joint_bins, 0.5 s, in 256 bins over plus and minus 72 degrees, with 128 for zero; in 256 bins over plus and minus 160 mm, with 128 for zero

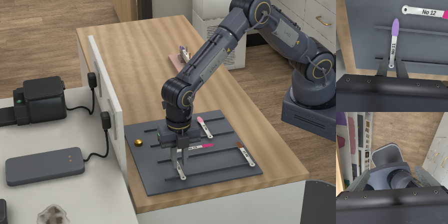R joints -30 -13 4 114 -16 90 53, 251 -168 281, 0 0 -100, -31 -95 0, 110. L joints 64 31 -21 70 8 61 -116, 165 719 50, 0 0 -100, -54 -84 0, 18. Torso joints 495. Base. Camera -666 1672 1000, 57 -63 -53, -75 -66 -2

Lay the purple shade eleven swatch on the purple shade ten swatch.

128 128 128 128 128 128 128 255 129 129 129 129 129 126 127 41 128 128 128 128
